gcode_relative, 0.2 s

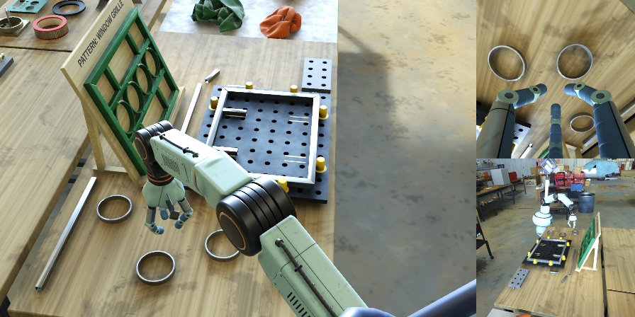R 465 -477 120, 0 0 -100, 100 -1 0, 34, tips 0 -25 147, 21 12 146, -22 13 147. Base. Camera 169 359 1098, 11 -74 -67, -99 -14 -1

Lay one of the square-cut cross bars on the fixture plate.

G91 G1 X0.0 Y0.0 Z0.0 A0.0 B0.0 C0.0 S33.8
M100 (base) 51.3 14.6 -0.1
